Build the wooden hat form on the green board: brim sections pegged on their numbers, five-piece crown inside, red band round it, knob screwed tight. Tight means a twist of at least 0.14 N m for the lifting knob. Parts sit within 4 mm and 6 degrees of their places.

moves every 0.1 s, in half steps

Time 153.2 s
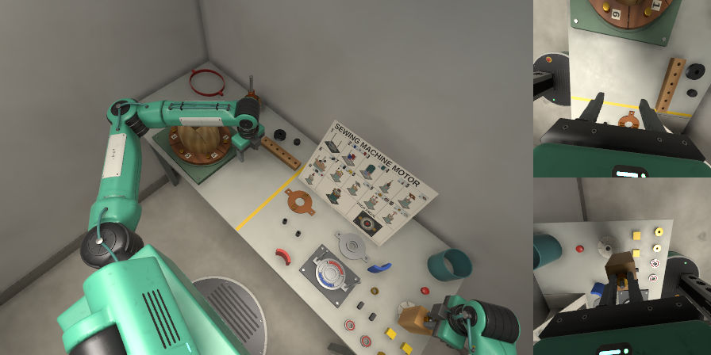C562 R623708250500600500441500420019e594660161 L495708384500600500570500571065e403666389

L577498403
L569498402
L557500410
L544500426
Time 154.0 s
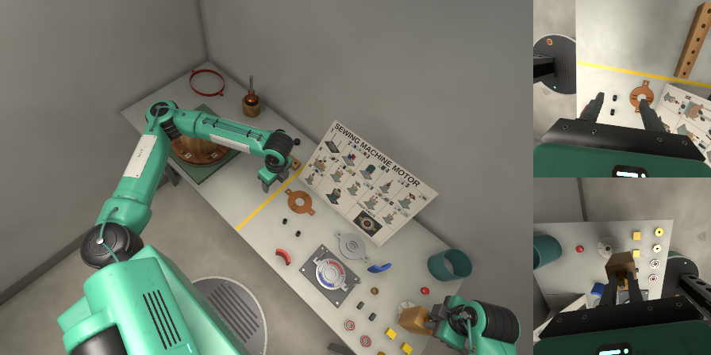C562 R623708250500600500441500420019e594660161 L515708356500600500570500571065e429666388

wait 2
L496498499
hold
R496496501 L494500501
L494500501
hold
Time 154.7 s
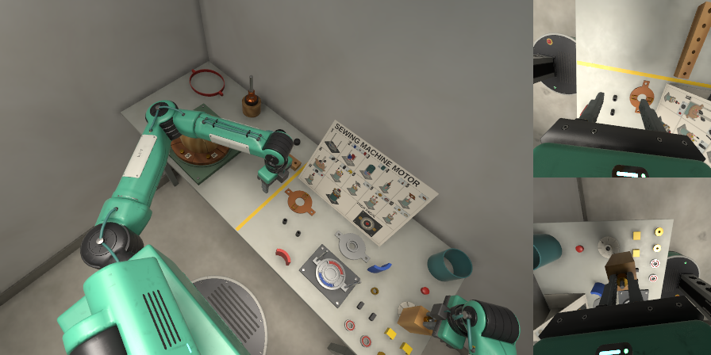C562 R623708250500600500441500420019e594660161 L515709356500600500570500571065e428667388

L496498499
R496496499
hold
B501504501
B504513504
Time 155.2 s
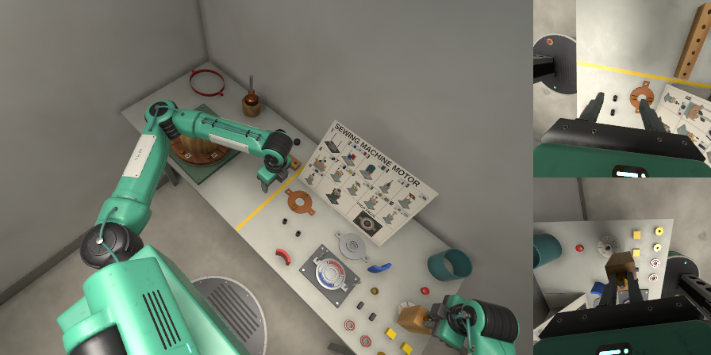C562 R622708251500600500441500419019e594660162 L514708356500600500570500571065e428667389

B507524506
B509533509
B511542511
B513550514
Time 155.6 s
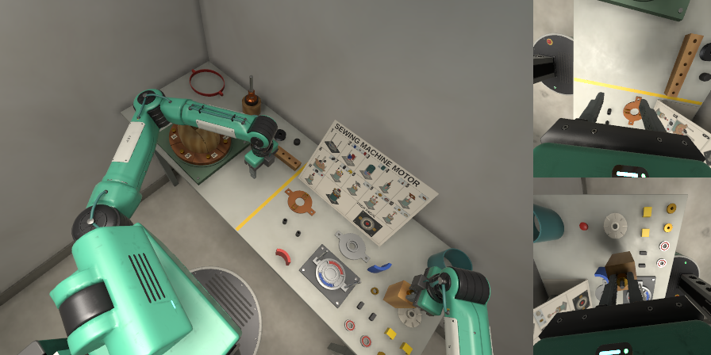C562 R613708270500600500443500418019e589660178 L502709372500600500568500573065e417667400

B515556515
B516561517
B517565517
B518567518
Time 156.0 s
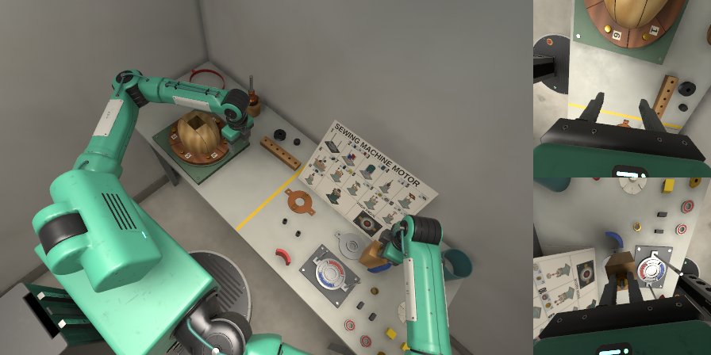C562 R597708302500600500447500415019e578660207 L481709398500600500564500577065e395667421

B518566518
B517564518
B516561517
B515557516
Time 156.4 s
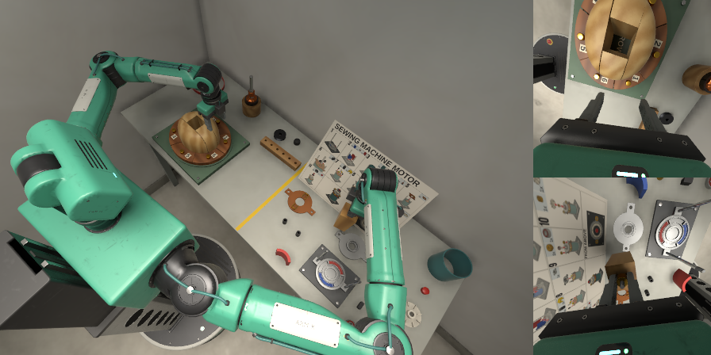C562 R579708334500600500452500412019e564660238 L458709424500600500560500580065e371667443

B514551514
B512543512
B509534509
B506525507
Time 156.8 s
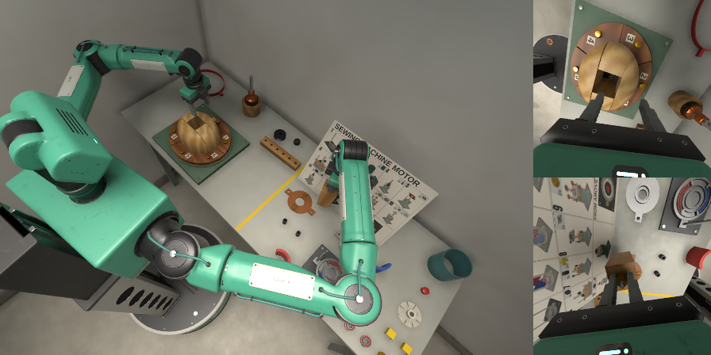C562 R566708354500600500455500411019e554660260 L442709440500600500558500582065e353667457

B504515504
hold
hold
hold
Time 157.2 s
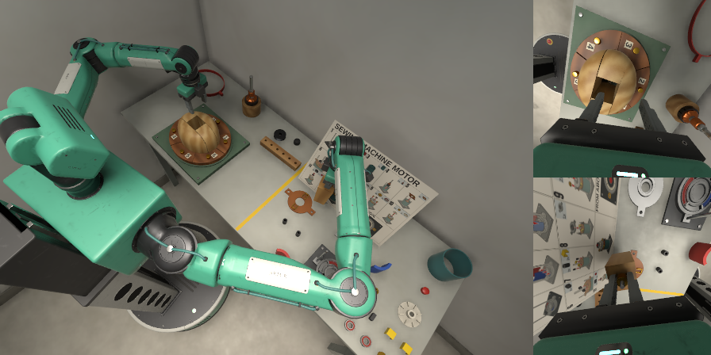C562 R565708356500600500455500411019e552660264 L440708442500600500557500582065e350667460

hold
hold
hold
hold
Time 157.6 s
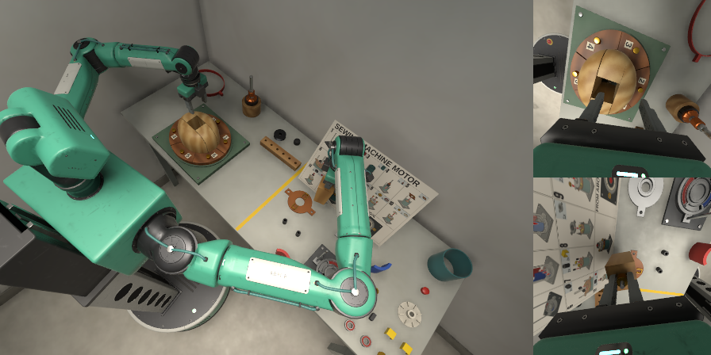C562 R565708356500600500455500411019e552660264 L440709442500600500557500582065e350667460

hold
R483492507 L497500516
R462488520500502500500 L496502538
R433482538500504500500 L493506570
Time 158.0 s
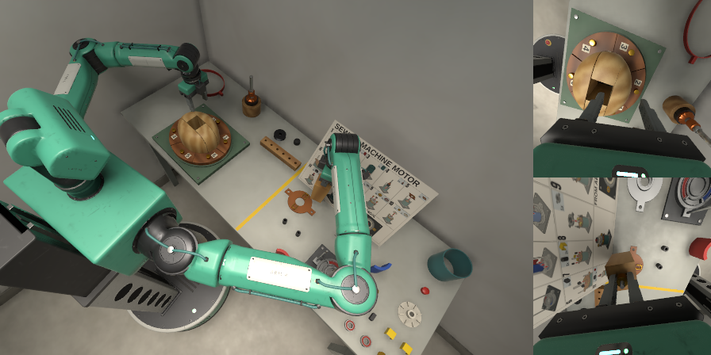C562 R560707359500600500454500411019e552660266 L440709447500600500557500582065e349667460

R408478552500506500500 L492508598
R393474562500508500500 L494510614
R390474563500508500500e507476582 L495510619
R388476563500508500500e502468587 L493508618
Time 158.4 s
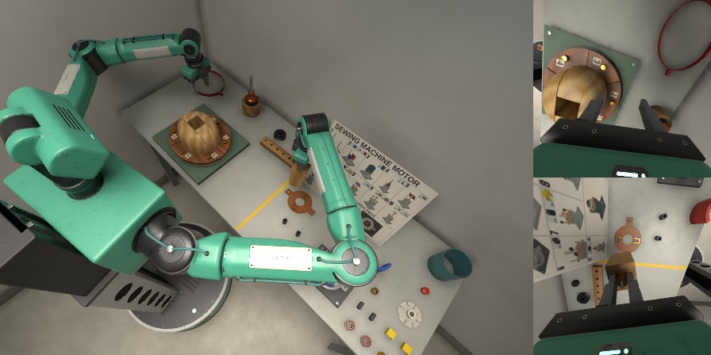C562 R538702373500600500449500414019e554657279 L440711472500600499557501582065e348668460

R388476563500508500500 L492508610e516496503
R388474563500508500500 L495508592
R388472563502508500500 L497502570
R389476561502506500500 L499502542
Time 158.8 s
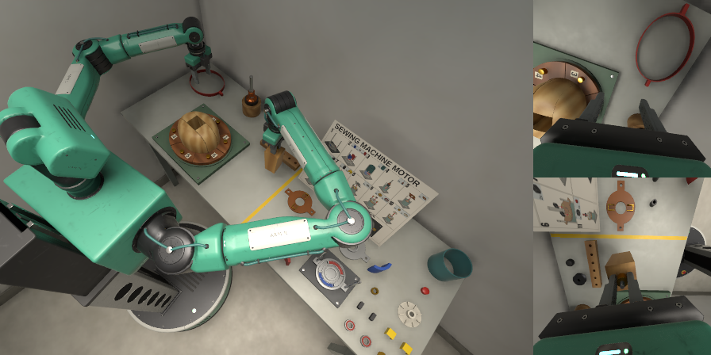C562 R515697387501600500444500417019e553650299 L439713490500600499557501582065e351668460

R389476561502506500500 L498498522
R390474563500508502500e466470608 L499498508
R390474563500508502500e458468607
R390476563500508500500e450472607
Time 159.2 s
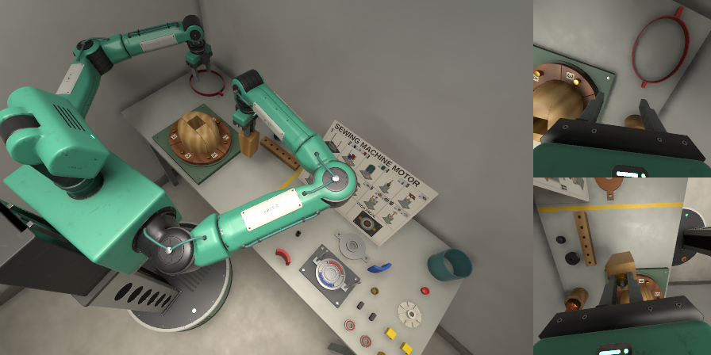C562 R491692401500600500440500420019e546644322 L439713492500600500557500582065e352668460

R391476561502508500500e443476604 L498498498
R391476561502508500500e435476601
R391474561502508500500e429480598
R391474561502506500500e422480595
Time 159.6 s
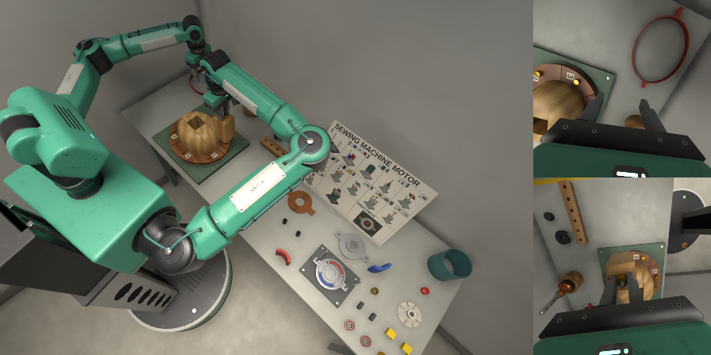C562 R468687415500600500435500424019e533638344 L439713492500600500557500582065e352668460

R391476561502506500500e417482588
R393480560500508500500e412484581
R400486557500508500500e411488573
R420500546502506500500
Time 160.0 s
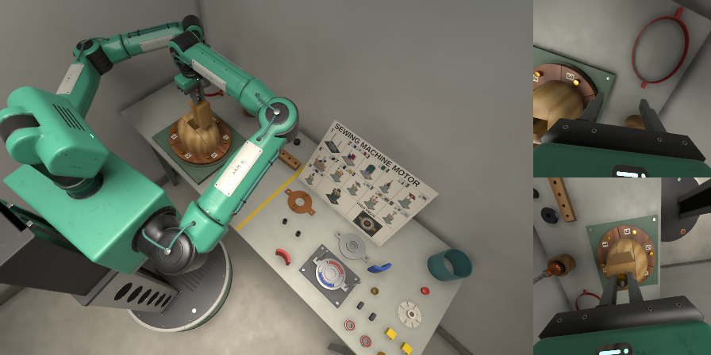C562 R446684428500600500431500427019e514634362 L438714492500600500557500582065e352668460

R440516533502504500500
R465522519
R482520509
R493510503
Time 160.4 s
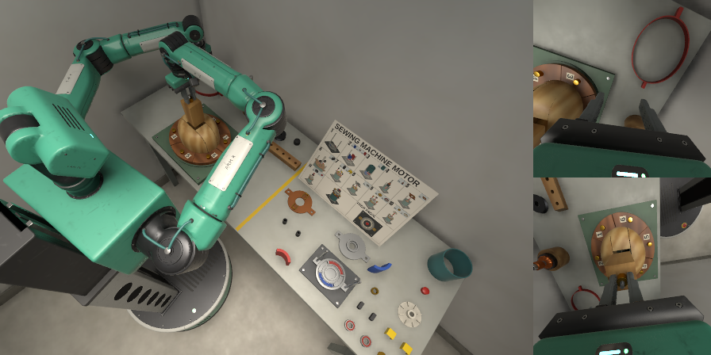C562 R438689433500600500430501428019e506636368 L439713492500600500557500582065e352668460

hold
hold
R501498496
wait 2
R503498496 L503498496
R505498495
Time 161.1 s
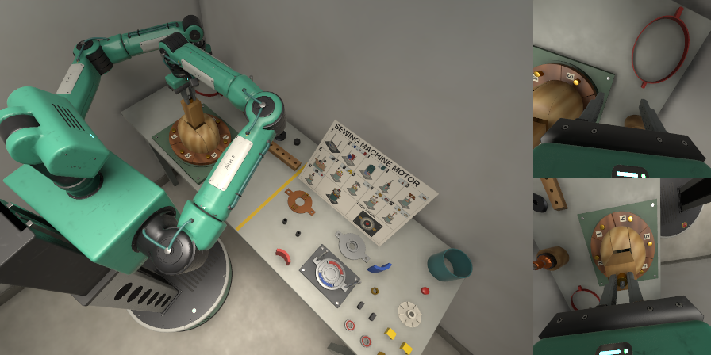C562 R438689433500600501430501428019e506636368 L439713492500600500557500582065e352668460

L503496496
L503496496
hold
hold
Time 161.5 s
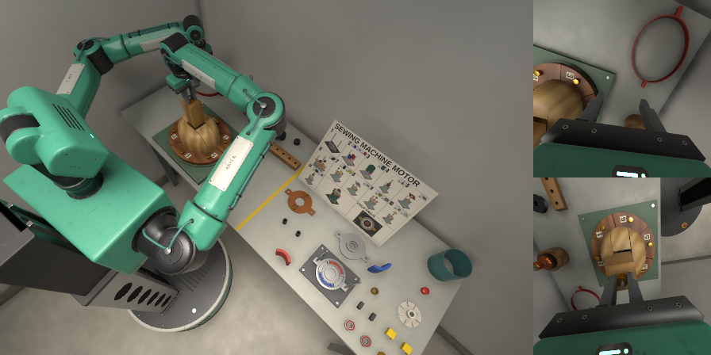C562 R439689433500600500430501428019e506636368 L439713492500600500557500582065e352668460

R499498496500502500500
R495500495
R493502495500502502500
R494504497
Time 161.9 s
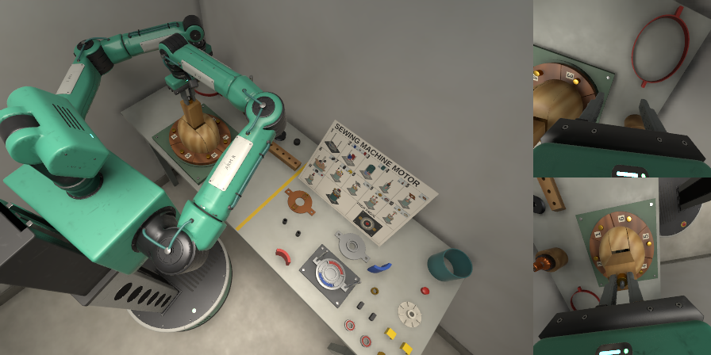C562 R438690432499600500429500429019e506637368 L439713492500600500557500582065e352668460

R498506498
R501508496
R501506496
R501506496
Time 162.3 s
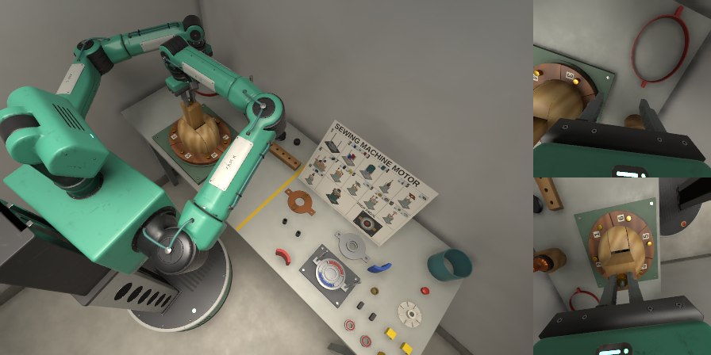C562 R438692433499600500429500429019e506638369 L439713492500600500557500582065e352668460

R501506496
R500508498
R500506498
hold
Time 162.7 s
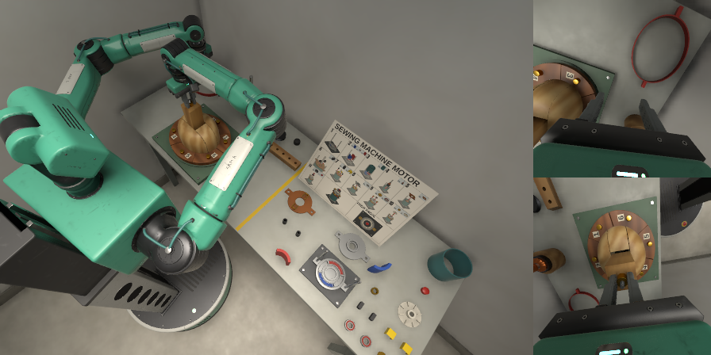C562 R438694433499600500429500429019e506639369 L439713492500600500557500582065e352668460

hold
hold
R503506496
R503518496
R500534498
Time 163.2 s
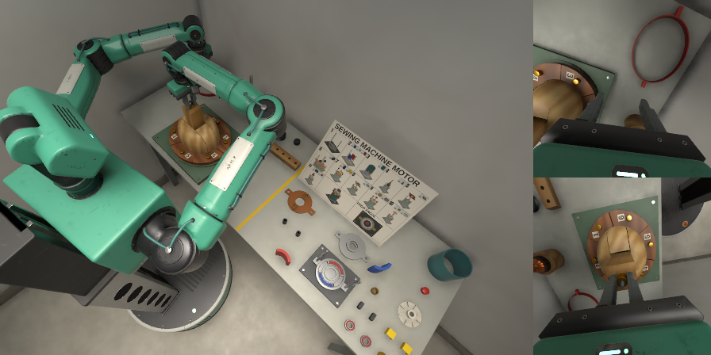C562 R438697433499600500429500429019e507640369 L439713492500600500557500582065e352668460

R500544498
R499552496
R501554496
R501552496
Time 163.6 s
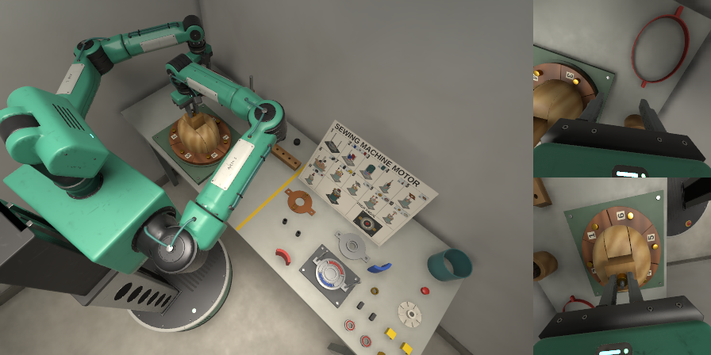C562 R438709433500600500429500429019e507646370 L439713492500600500557500582065e352668460

R500548498
R499542496
R498532498
R501522496
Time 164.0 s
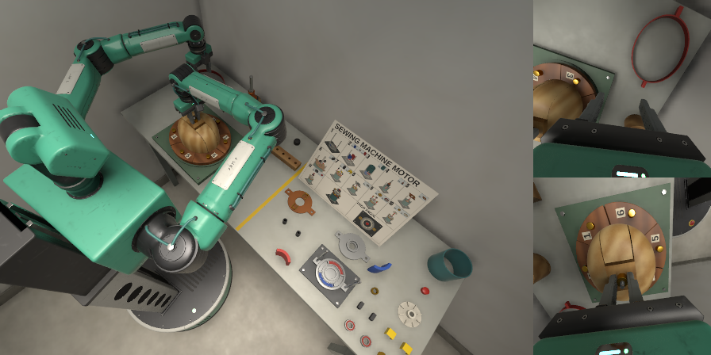C562 R438718433500600500429500429019e507651371 L439713492500600500557500582065e352668460

R503514496
R500508498
R500506498
R500504498
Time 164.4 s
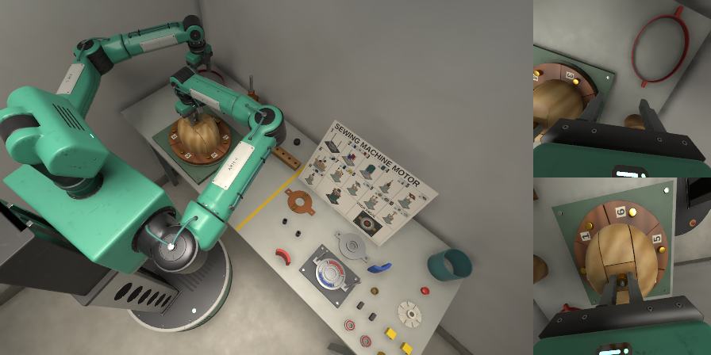C562 R438720433500600500429500429019e507652372 L439713492500600500557500582065e352668460

hold
hold
R501498496500500500510 L500498498500500500460
R501498496500500500509
hold
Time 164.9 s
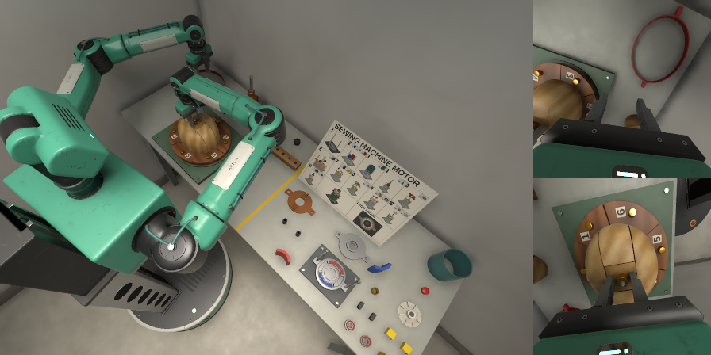C562 R438720433500600500429500429028e507652372 L439713492500600500557500582042e352668460

hold
hold
hold
R500490498 L500500498500508500500
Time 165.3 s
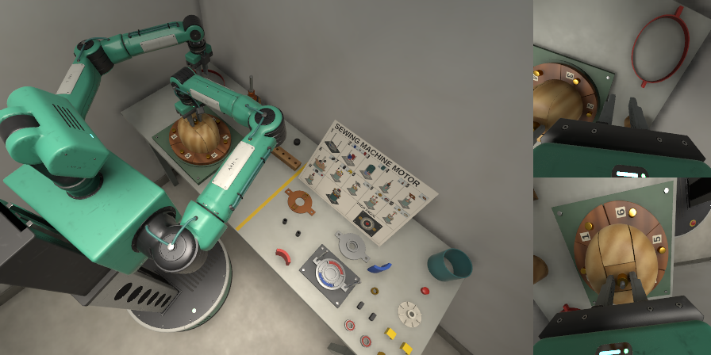C562 R438720433500600500429500429028e507652372 L439713492500600500558500582025e352668460

R500472498 L504506501500520500500
R509450497 L508514503500542500500
R527434496 L511522506502570500500
R557442497 L515530510502590500500e522512500
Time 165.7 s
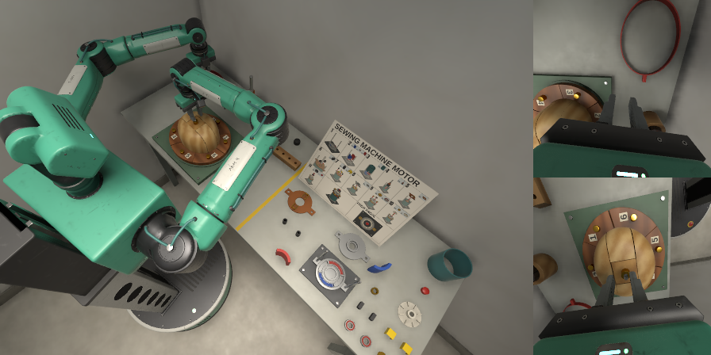C562 R441710432500600500429500429028e509648370 L441718494500600500585500553025e354669460

R593468499 L516534513500598500500e523510498
R618496499 L516536513500600500500e526512500
R630514499e563516449 L516536513500602500500e527514496
R632532497 L514536512502602500500e527518498
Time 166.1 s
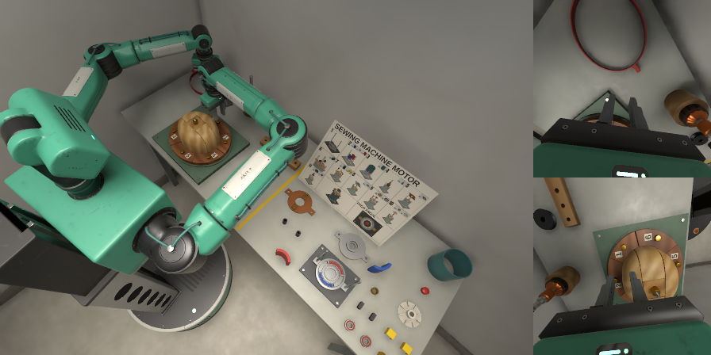C562 R467710433499600500429500429028e522648360 L444726497500600499598500482025e358672459

R632540499500502498500 L516530513502602498500e531512499
R630558497 L514536512500602500500e533514497
R630560499 L514536514500602500500
R632558501 L516534513502602500500
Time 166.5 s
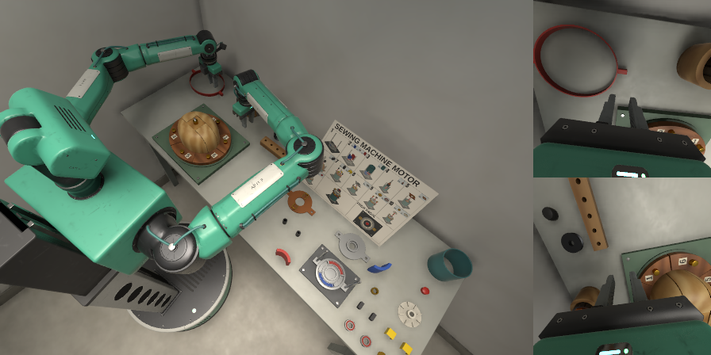C562 R495722432500600500429500430028e533655349 L447734500500600499560500420025e363675459

R632558499 L514534512502602500500
R632560497 L514534512500602500500e537512494
R630560499 L516534513500602500500
R628558500 L516534515502600498500
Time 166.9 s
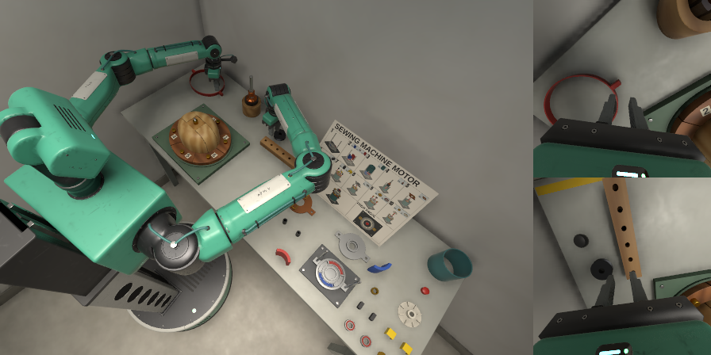C562 R523735432500600499429500430028e539663342 L451742504500600499489499401025e369677458

R626556500 L514536512502598498500
R609548500 L510530512500586500500
R585538498 L509520508500568500500
R559526499 L505514505502548500500e527502494
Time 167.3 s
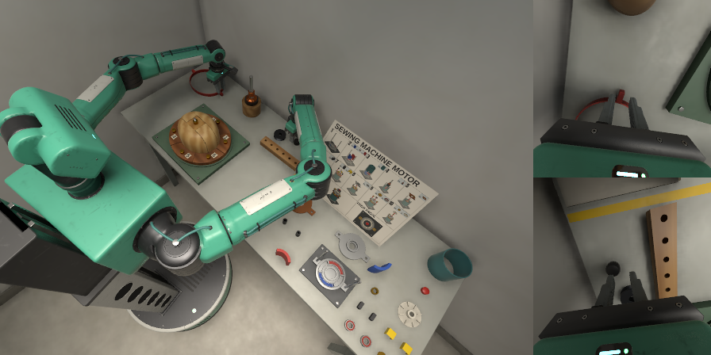C562 R545745432500600499429499430028e540670340 L453748506500600499437499423025e375681456

R535512500 L502508500502530500500
R514504500 L500500500500516500500
R504500499
hold
L498498498
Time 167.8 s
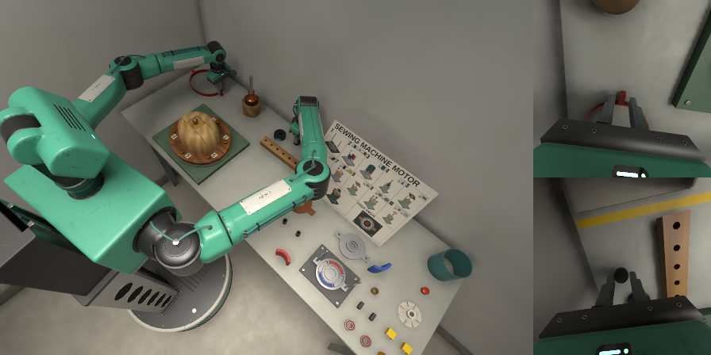C562 R549747432500600500429500430028e540672341 L454749507500600500429499430025e376681456

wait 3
R496496499 L496498497
R494496499
hold
hold
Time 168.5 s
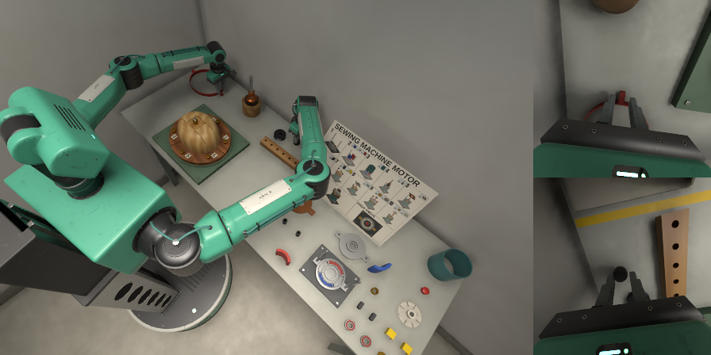C562 R548746432500600500429500430028e540672341 L453749507500600500429499429025e376681456

hold
L498510500502498500500
L496524501
L496530501500498500500
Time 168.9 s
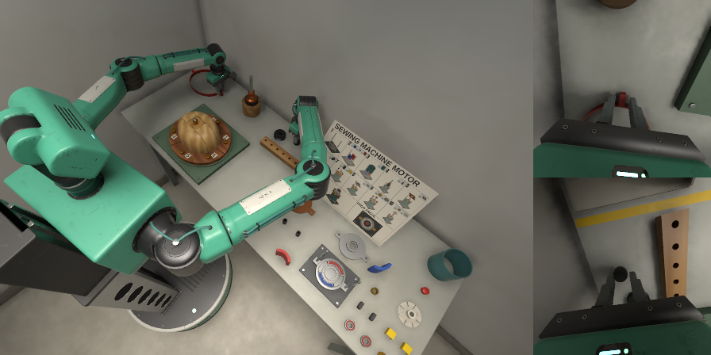C562 R548746432500600500429500430028e540672341 L453752507499600500430500429025e376682456

L498528500
L498516498
L499504496
hold
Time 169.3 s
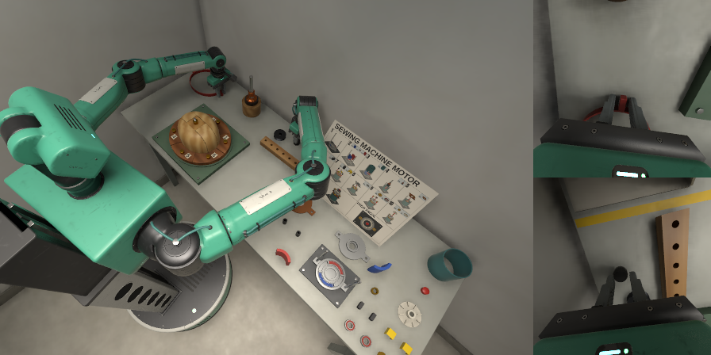C562 R548746432500600500429500430028e540672341 L453756507499600500430500428025e377684455

hold
L498498498500500500475
hold
hold
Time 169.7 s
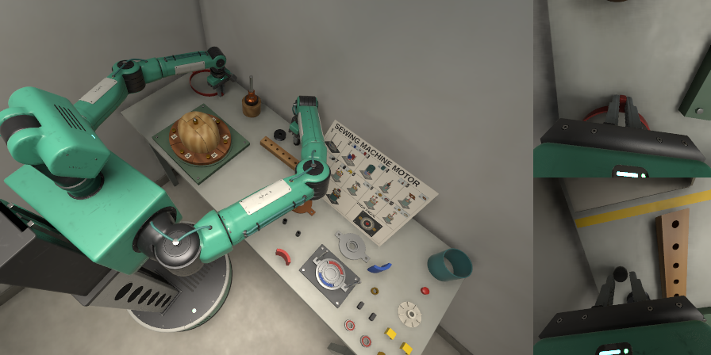C562 R548746432500600500429500430028e540672341 L453756507499600500430499429011e377684455

hold
L498494498
L499486494
L500472486
L500452464
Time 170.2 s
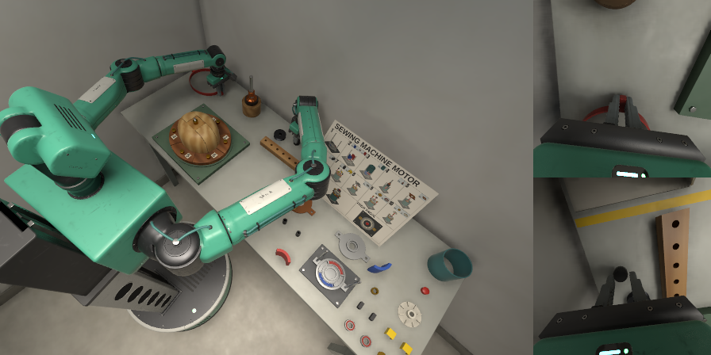C562 R548746432500600500429500430028e540672341 L453752505500600500430500428011e375683456

L500434439
L502426415e458468509
L502428399e464466508
L503428391
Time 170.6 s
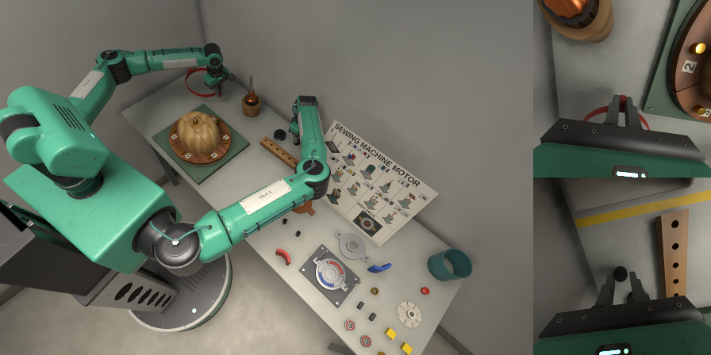C562 R548746432500600500429500430028e540671341 L454738487500600500430500428011e366677458

L504428389
L503426391
L503428393
L503426391e506466501
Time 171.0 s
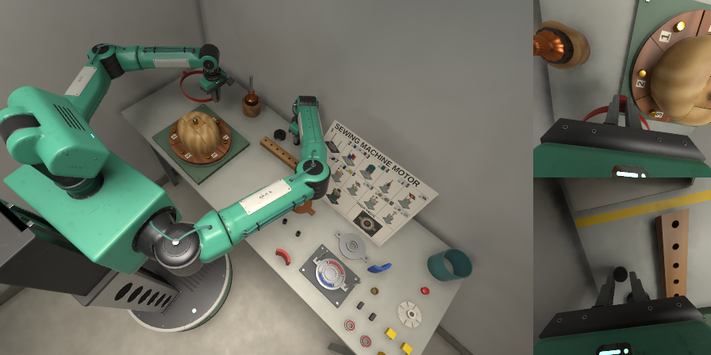C562 R548746432500600500429500430028e540671341 L455723464500600500430500428011e362671459

L504428389
L506430389
L505438391500502500500
L503456391
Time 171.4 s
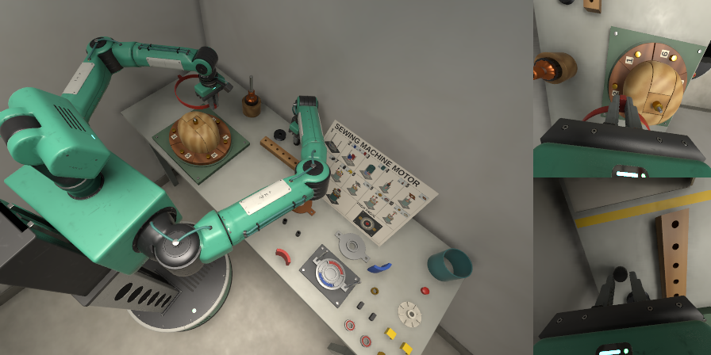C562 R548746432500600500429500430028e540672341 L456709442500600501430501429011e364665459

L503480391e533488495
L503520395e539508494
L504552401e539526494
L504570415e535536496
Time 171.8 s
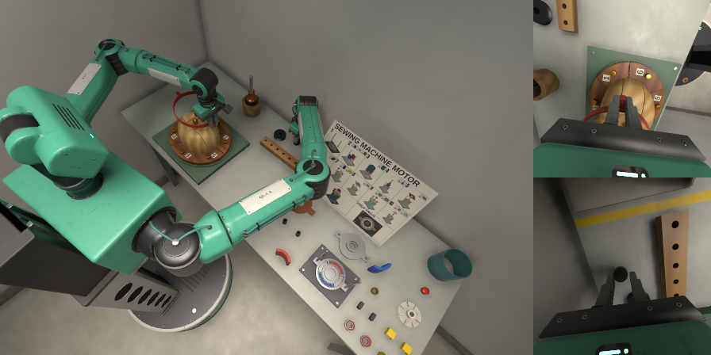C562 R548746432500600500429500430028e540671341 L457715420500600500430500429011e371665458

Re495500505 L500570437
L499548459
L500524478
L498512489
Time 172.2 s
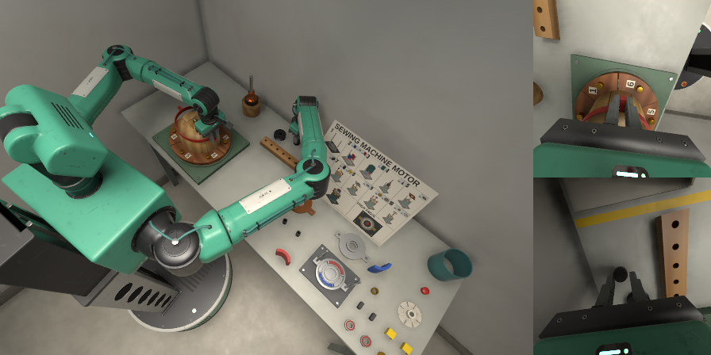C562 R548746432500600500429500430028e540671341 L457725413500600500430500429011e375670457

L498502498
hold
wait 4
L500498500
hold
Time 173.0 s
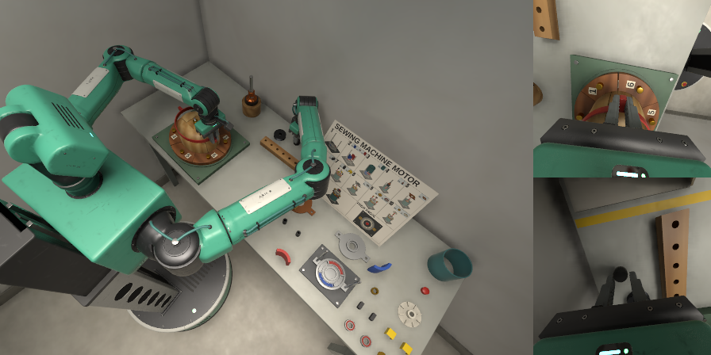C562 R548746432500600500429500430028e540671341 L457725413500600500430500429011e376671457

L498498500
hold
R498498500500500500518
L494502497
L492508497502500502500
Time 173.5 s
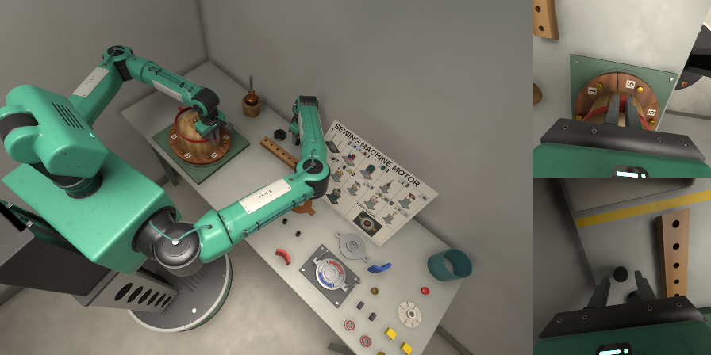C562 R548746432500600500429500430046e540671341 L457726413500600500430500429011e375671457

R498500502 L494516499
R497502506 L496524499
R497502508 L498528498
R497502508 L498528498
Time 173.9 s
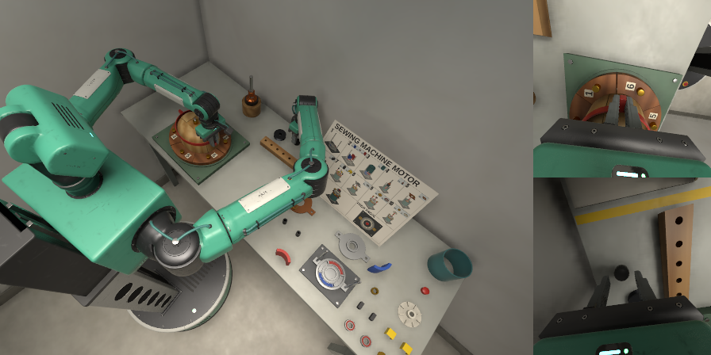C562 R548747434500600499429500430046e539671343 L456731413499600500430500429011e375674457

R499504504 L498528500
R500506500 L498530500
R498508498 L498530500
R498508498 L498528498
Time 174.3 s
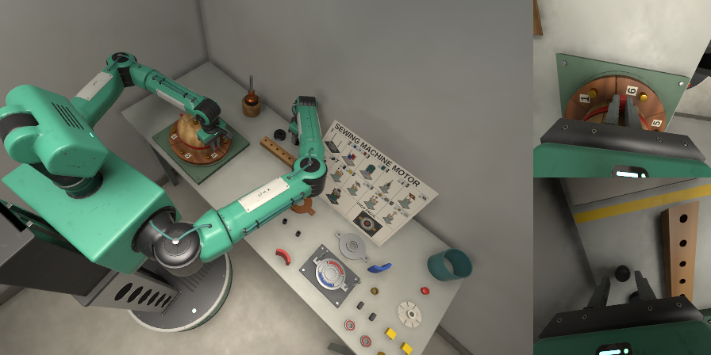C562 R548749434500600499429500430046e538672344 L456738413499600500430500429011e375677456

R498508498 L498526500
R498508498 L498522500
R498510498 L498518500
R498508498 L498514498
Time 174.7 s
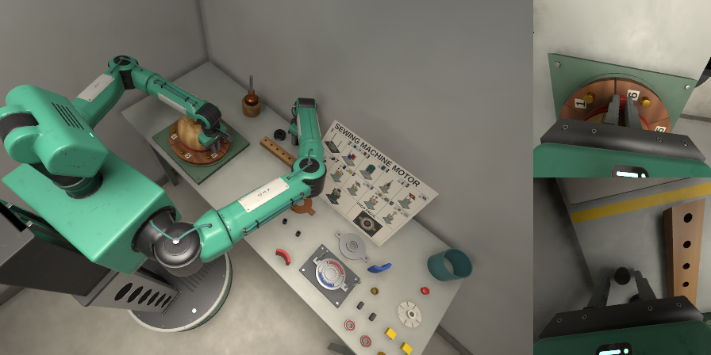C562 R548751434500600499429500430046e538674344 L456743413499600500430500429011e375680456

R498508498 L498512498
R498508500 L498508500
R498508500 L498504500
R498506500
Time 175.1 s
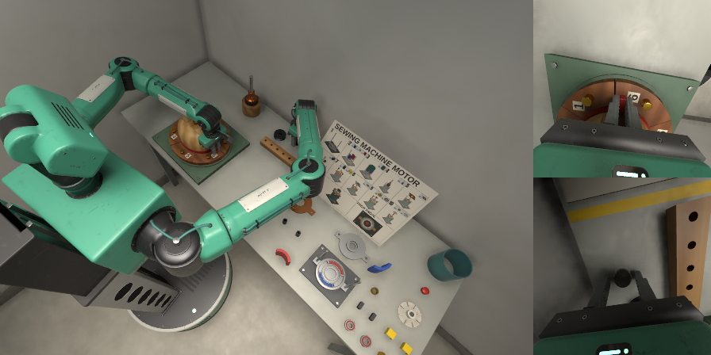C562 R548754434500600500429500430046e537675344 L456744413499600500430500429011e375682456

R498504498
hold
hold
hold
L498498500
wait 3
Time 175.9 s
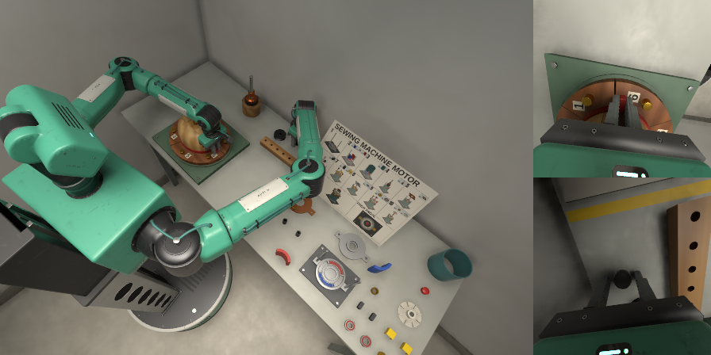C562 R548754434500600499429500430046e537675344 L456744413499600500430500429011e375682456

R498498498500500498460 L498498498500500500511
R498498498500500498460
R498498500500500500464
hold
